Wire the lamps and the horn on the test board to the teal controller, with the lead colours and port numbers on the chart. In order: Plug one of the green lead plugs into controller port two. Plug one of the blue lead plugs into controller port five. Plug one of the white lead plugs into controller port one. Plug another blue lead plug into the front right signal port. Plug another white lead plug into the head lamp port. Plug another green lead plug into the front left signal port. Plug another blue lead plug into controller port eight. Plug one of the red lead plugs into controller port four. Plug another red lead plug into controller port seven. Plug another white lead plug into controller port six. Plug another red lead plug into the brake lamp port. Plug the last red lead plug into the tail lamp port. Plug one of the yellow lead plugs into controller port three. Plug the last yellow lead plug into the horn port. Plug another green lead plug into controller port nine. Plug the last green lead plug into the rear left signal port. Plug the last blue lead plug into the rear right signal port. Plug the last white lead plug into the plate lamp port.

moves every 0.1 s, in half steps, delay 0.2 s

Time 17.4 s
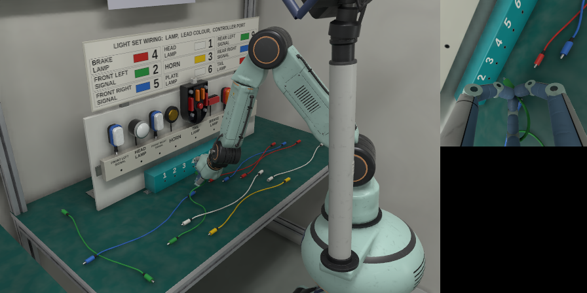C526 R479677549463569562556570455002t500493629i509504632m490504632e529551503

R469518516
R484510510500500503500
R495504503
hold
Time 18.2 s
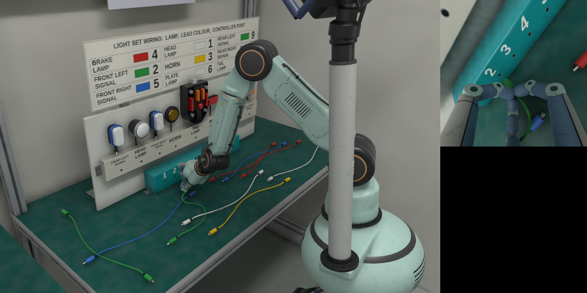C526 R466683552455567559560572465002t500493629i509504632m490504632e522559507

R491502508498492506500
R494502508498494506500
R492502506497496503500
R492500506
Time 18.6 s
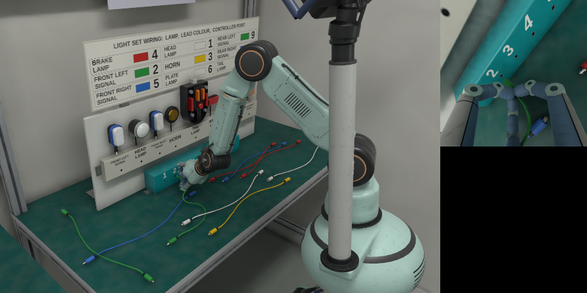C526 R465684553451566557559573466002t500493629i509504632m490504632e522560509

R492500506
R491500508
R491500508
R490500510
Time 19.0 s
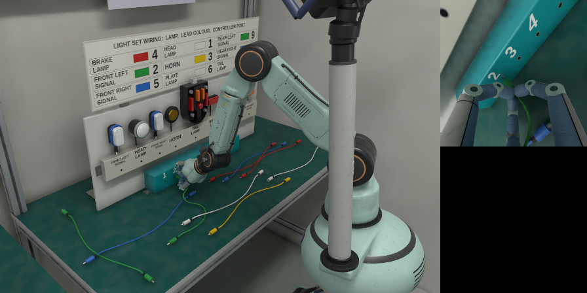C526 R463684554449566555559574466002t500493629i509504632m490504632e522560510

R488500511
R487498513
R484498513
R483498514
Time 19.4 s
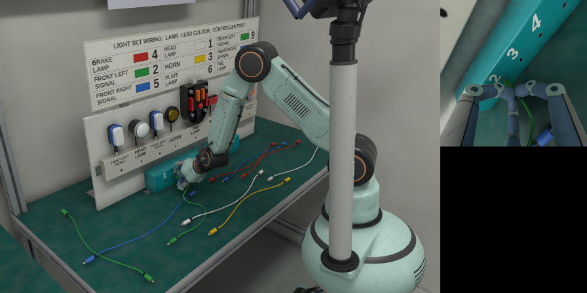C526 R462684556449566555559573466002t500494629i509505632m491505632e522561510

R480500517
R480502517
R499502502500500500500
R499500502
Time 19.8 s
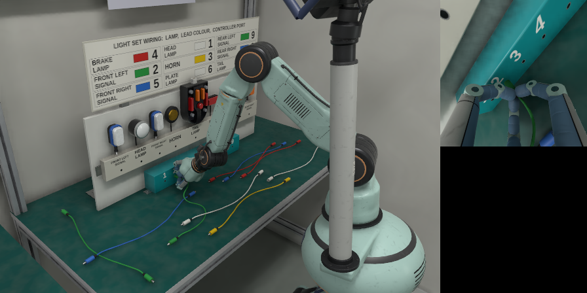C526 R461684556449566555559573466002t500495628i510506632m490506632e522561511

Rm510494494
hold
hold
hold
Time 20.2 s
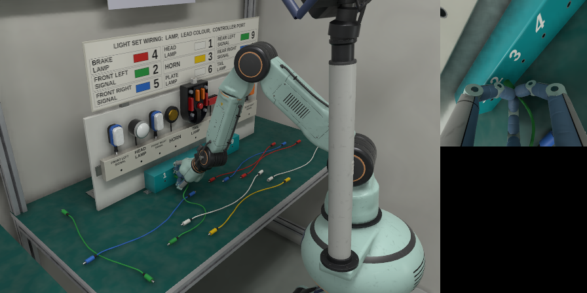C526 R461684556450567555560573466002t500494629i509505632m490506632e522561511

R503498500502500501500
R507498498
R505498497
hold
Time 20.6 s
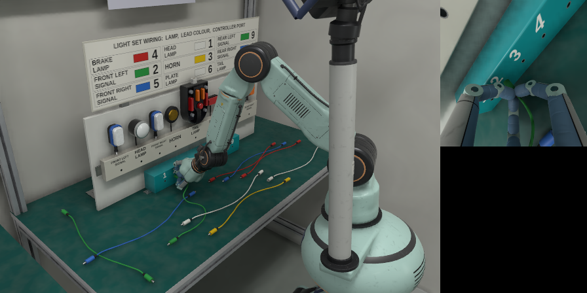C526 R461684556449566555559573466002t500494629i509505632m490505633e522561510

hold
R507500495t500503499i490496493
R509500492t500499501i494498496m506498495
R510498490t500492502i503503499m498503498
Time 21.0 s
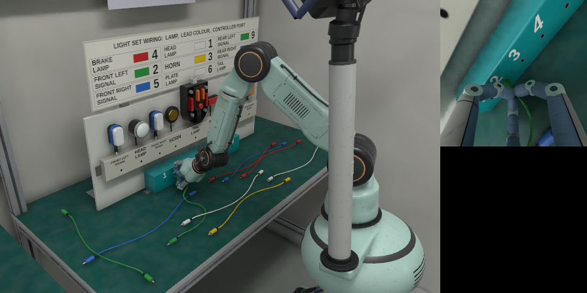C526 R462684556449566555559573467002t500494629i509504632m490504633e522561510

R512496489t500487503i508506500m492506500
R515496489t500488502i509508500m490507500
R516494487m492505501
R517486483t500497500i504502501
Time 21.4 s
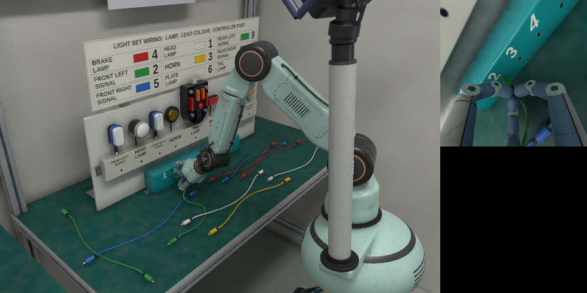C526 R464684554449566555559573467009t500487632i511505631m490506631e523560510

R519476477499502502500m498501501
R520468467500508503500m499501501
R518466460500516503500
R509474461501528506500
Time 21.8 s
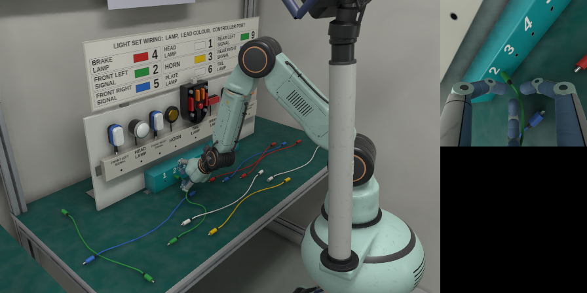C526 R467681551449566555559574466025t500480632i518510633m482510632e525556507

R498484467501538508500m501500500
R492492475499544507500
R489496478499548507500
R489498478498552509500
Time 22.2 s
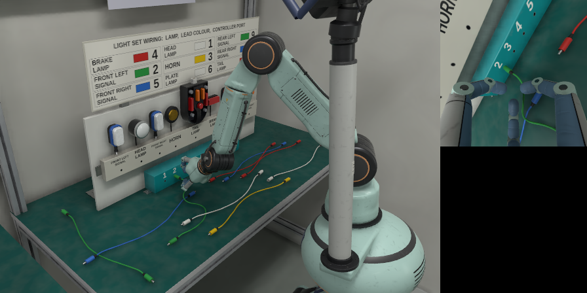C526 R470675543458563565547576456026t500479632i518510633m482511633e525553498

R490500481495552509500
R490500484490554510500
R490502484487556510500
R489504485487554510500
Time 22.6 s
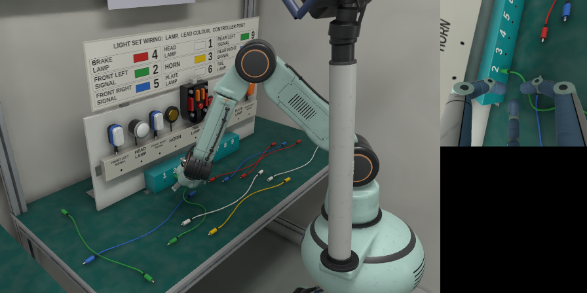C526 R468674538480563575522577441025t500479632i518510633m482511633e519557491

R489504488484554510500
R490506490481552510500
R492508491478550511500
R492510494477548509500
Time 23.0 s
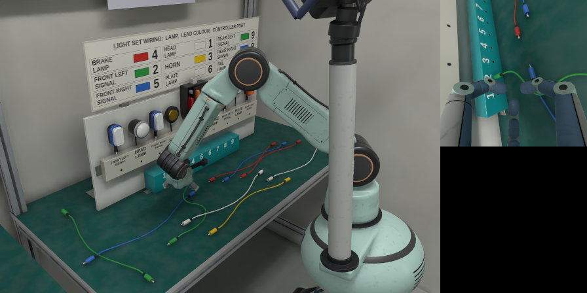C526 R466675535506571571489571430025t500479632i518510633m482511633e515561490

R494514495476544506500
R494522498478538505500
R496526499483528502500
R500528503490516500500
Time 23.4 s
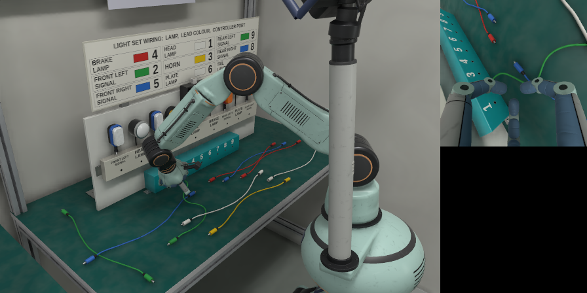C526 R465677533522581555461559429025t500479632i518510633m482511633e513566493

R503526503497506497500
R503516503
R502506501500500500500
hold
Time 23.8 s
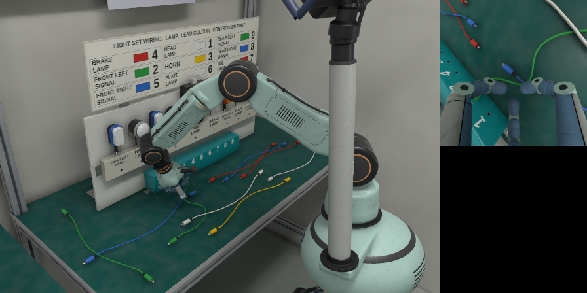C526 R465683533531586541448551432025t500479632i518510633m482511633e510571497

hold
R515504513
R531510528500502500500
R542516537
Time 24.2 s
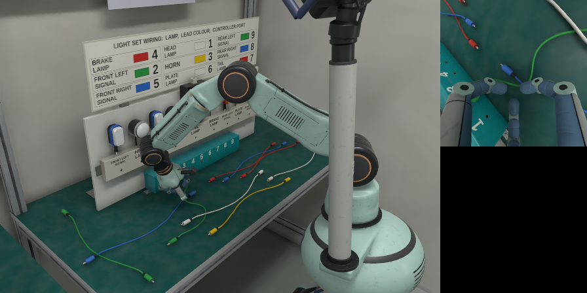C526 R465684533531586541448551432025t500479632i518510633m482511633e509572497

R542522534500502500500
R531524526
R517524517t500505500i495498500m504497500
R508518506
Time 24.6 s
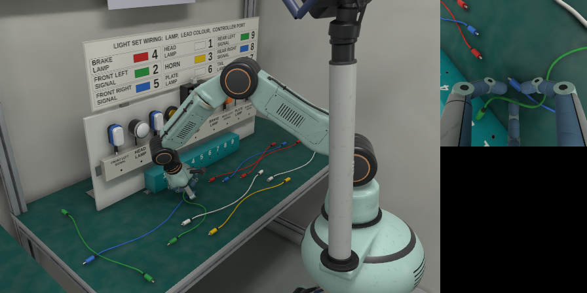C526 R473687540531586541447551432025t500479632i518510633m482511633e512570501

R502512501i495498500m504497500
R500506500t500504500i495497500m505497500
Rt500504500i495498500m505498500
Rt500504500i498499500m501500500
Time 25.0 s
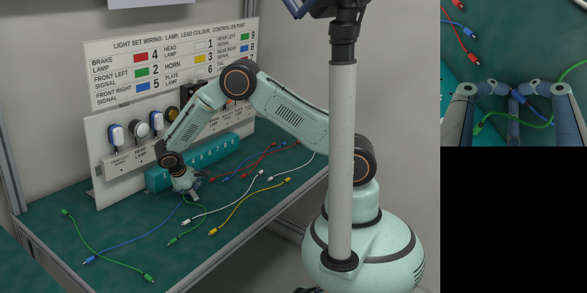C526 R476691542531586541447551432017t500483632i515508633m485508633e511572503

Rt500504500i500501499
Rt500504500i500501499
R502500501498502499500t500500499i497499498m503499498
R504488501t500501498i493497497m506497497
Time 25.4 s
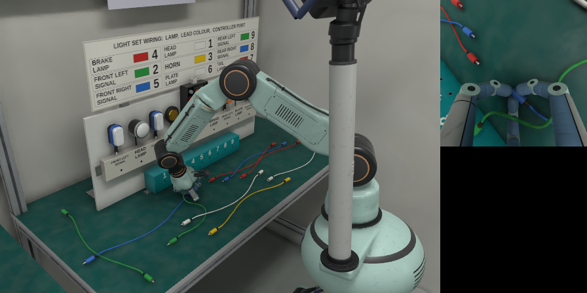C526 R476692542531586541447551432011t500488633i513506633m487507633e511572503

R510478503500504500500t500501498i493496496m507496496
R519476508500506500500t500503498i493497496
R525482510501508498500i493497496m508497496
R529492511501510498500
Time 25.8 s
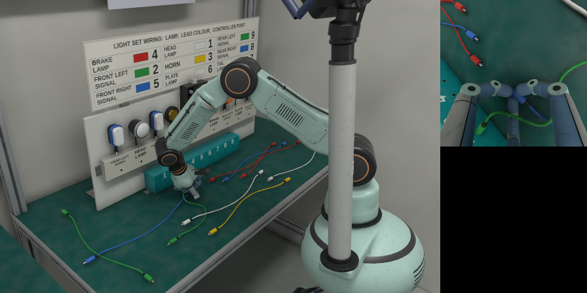C526 R477689542532586540446551433009t500489632i512506633m488506633e512570503

R533498514500512500500i492497495m508497495
R533504514500512500500t500503498
R527510512500510500500
R522520508500506500500t500500499i495498496m505499496
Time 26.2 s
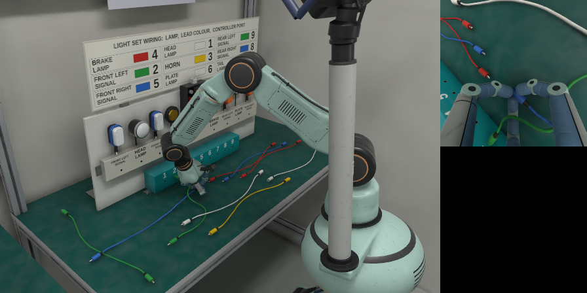C526 R483687545535586538441552437009t500490631i512506633m488506633e515567505

R515524504500504500500t500494501i501502499m499502499
R506516502t500490502i505504500m495504500
Rt500490502i506505500m494505500
Rt500494501i505504500m494504500
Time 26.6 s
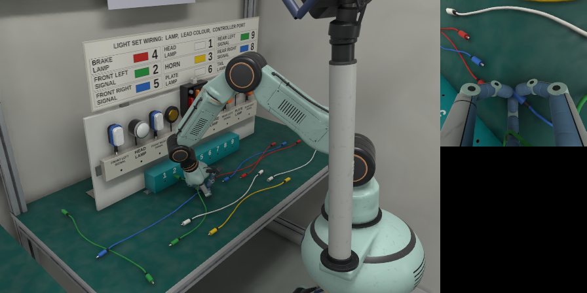C526 R488691547537586536438552441010t500489631i512506632m488506632e515568507

R500494500t500498500m497502500
R500486500i501501500
R496480499
R476476488m501500500
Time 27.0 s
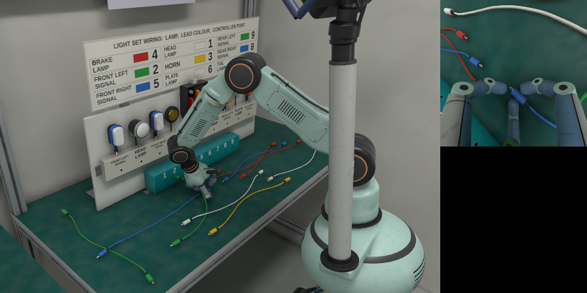C526 R488691547537586536438552441026t500479633i518510632m482510632e515568508

R456474474
R444480467
R447488469
R468496482
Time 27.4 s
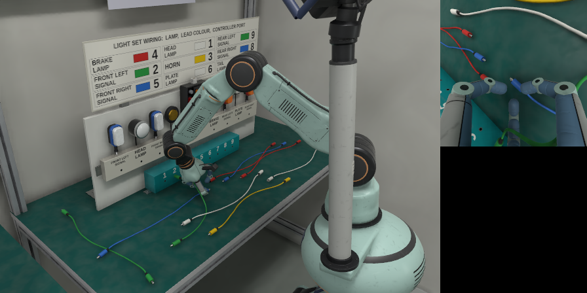C526 R483686544537586536438551441026t500479632i518511632m482511632e515567505

hold
R500500500
hold
hold
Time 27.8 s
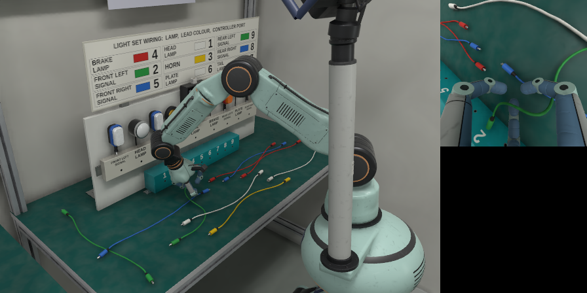C526 R476684540537586536438552441025t500479632i518511632m482511632e513569502

hold
hold
R513504506500502500500
R527510512500504500500
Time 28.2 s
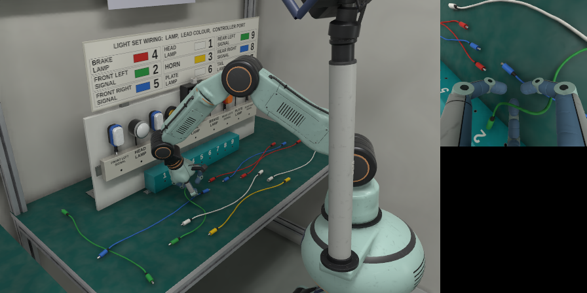C526 R476684540537586536438552441025t500479632i518511632m482511632e513569502

R535518514500506500500
R535522514500506500500
R525524510
R515524507500502500500t500505500i496498500m504497500
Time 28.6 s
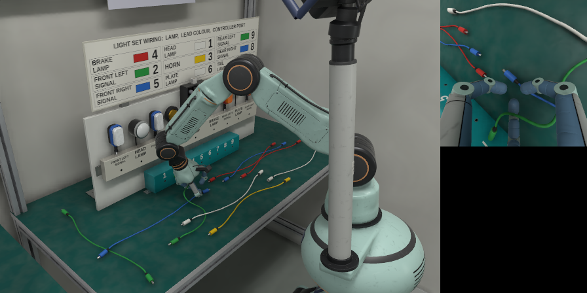C526 R481686542538586535436552443025t500479632i518511632m482511632e514569504

R507518504
R503512500i496498500
R500506500t500504500i496497500m504498500
Rt500499500i496498500m504498500
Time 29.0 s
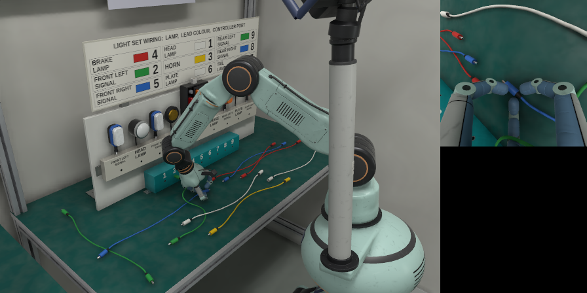C526 R485691543539586534435552444020t500483632i516509632m485509632e513570506

R500504500i496498500m504498500
Ri496498500m499500500
R500504500i496498500m499501500
Ri496498500
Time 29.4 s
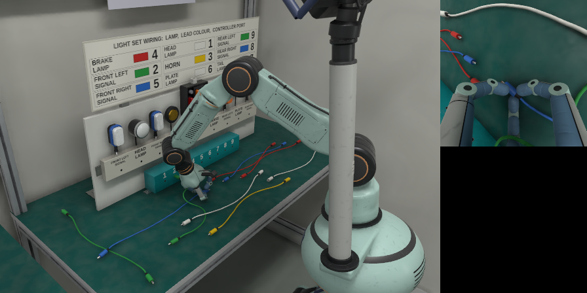C526 R485692543539586534435552444014t500483632i512507632m488507633e513571506

Rt500502500i498499499m503499499
Rt500504498i496498496m506498497
R502498501
R502490501t500503499
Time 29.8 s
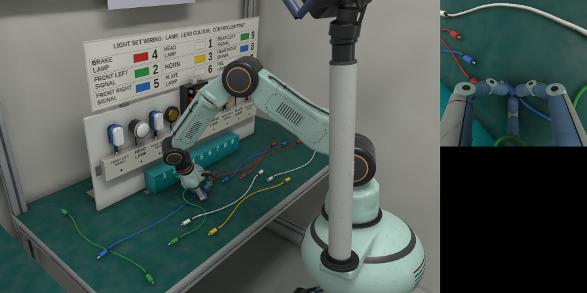C526 R485692543539586534435551444013t500482632i510506633m487506632e513571506

R500470500t500502500i495497497m506497497
R500454500t500502500
R500468500i494497497m506497497
Rt500503499i493497496m507497496
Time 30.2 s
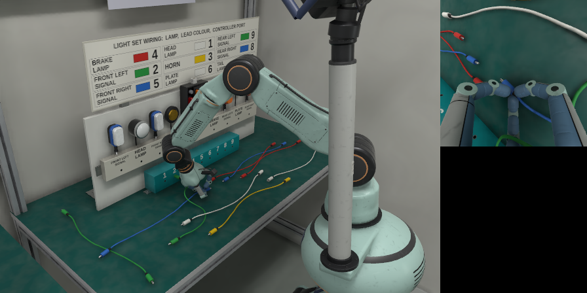C526 R485689543539586534435552444008t500486630i509505631m490505631e514568506

Rt500503499i492496495m508497495
Rt500504498i491496494m509496494
R500498500m510496494
hold
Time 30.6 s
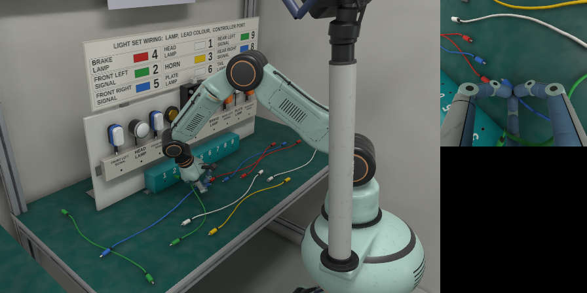C526 R485685543539586534435552444005t500488630i509504632m490504632e516566505

Rt500502501i490497494
hold
hold
R502486504502498501500t500502500i489496493m511496493
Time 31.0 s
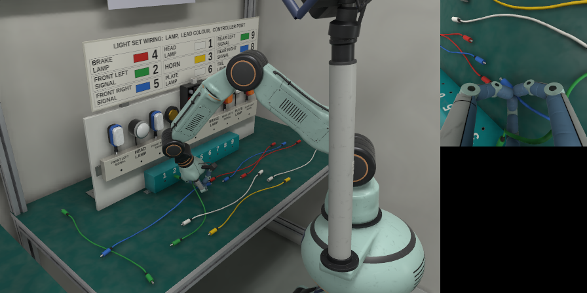C526 R485684543539586534435552444003t500491628i509502632m491503632e516566505

R504472508504496501500
R507466514508482499500
R512466517513468497500t500502499i488496492
R513468519516456493500
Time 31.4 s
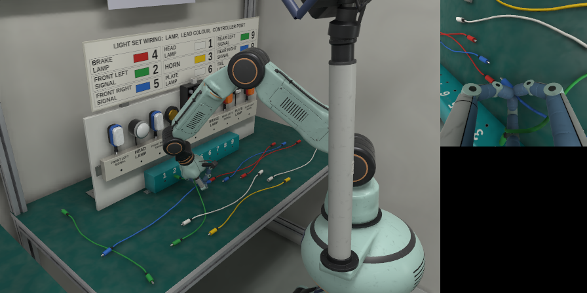C526 R485681544538585536436552444002t500492629i509502633m491503633e517564505

R513472521516448490500
R515480523516444487500
R515484523514446486500
R514488524511444486500m512496492
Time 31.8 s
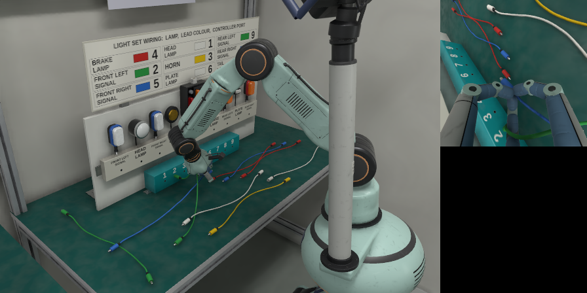C526 R487674549528579555459561433002t500492629i509502633m491503633e522557501

R514492527510444485500
R515496528508444484500
R514498530506446484500t500503499
R516502534506444484500
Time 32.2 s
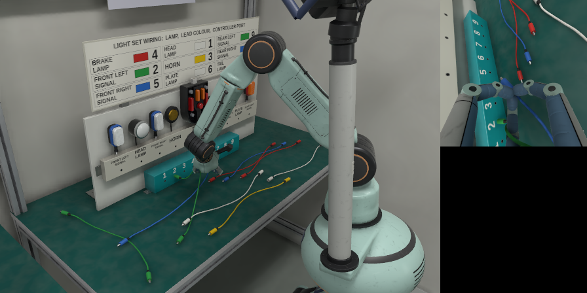C526 R490672555509571570497570429002t500492629i509502633m491503633e527552501

R513504537504444483500
R512510539501444483500
R512516541500446482500
R510524547500448482500
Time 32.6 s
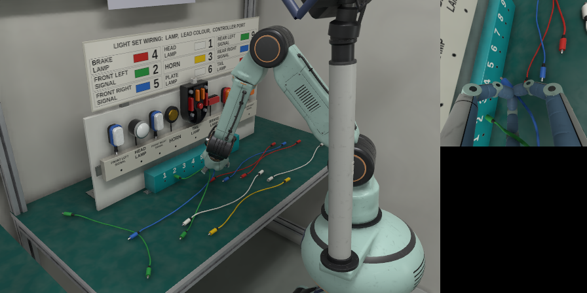C526 R492672562491569572530571437002t500492629i509502633m491503633e532549505

R504530548501454483500
R496536549500464487500
R489536548500472490500
R487530538
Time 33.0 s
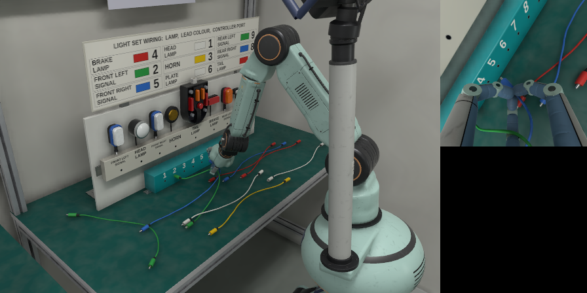C526 R494677572472572564565563458002t500492629i509503633m491503633e536551515

R485520527
R489508514
hold
hold
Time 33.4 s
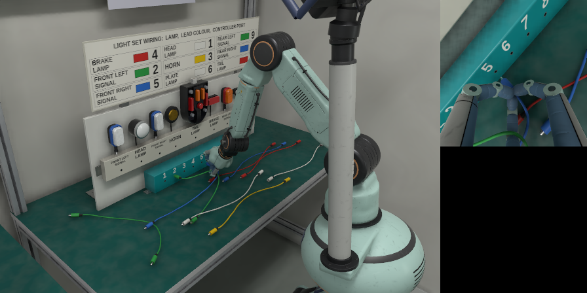C526 R492684579468573560573560466002t500492629i509503633m491503633e534557522

hold
hold
hold
hold
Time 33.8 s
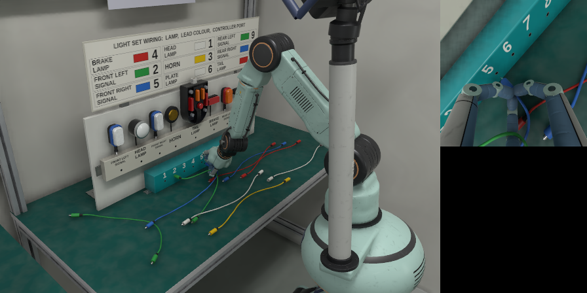C526 R491684580468573561572560466002t500492629i509503633m491503633e534557522

R497500503499498502500
R495500506497498500500
R492500509496498499500
R491498508493496499500
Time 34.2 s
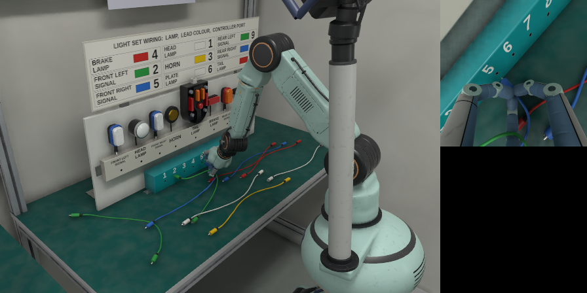C526 R490684580467573560572560466002t500492629i509503633m491503633e534557522

R492498509
R494500508
R492500506
R491500508
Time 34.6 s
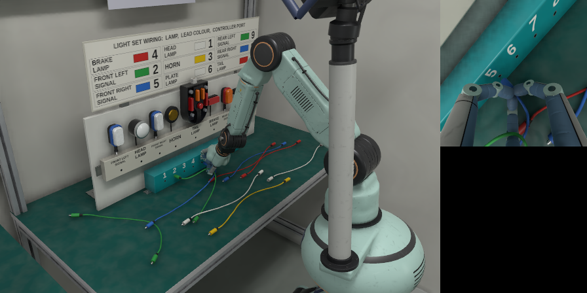C526 R489684582466575557573559465002t500492629i509503633m491503633e535557523

R491500508
R488500511
R485500511
R484500513
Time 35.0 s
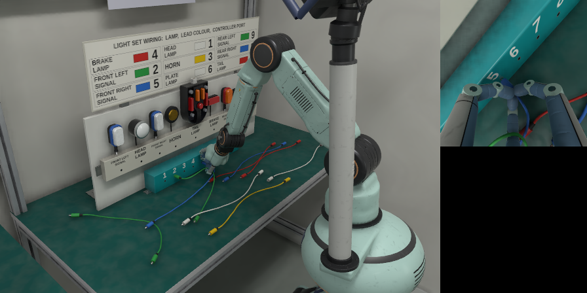C526 R488684583467575557573559465002t500492629i509503634m491503633e534558523

R483500514
R482500516i488493492
R499502502500500500500
hold
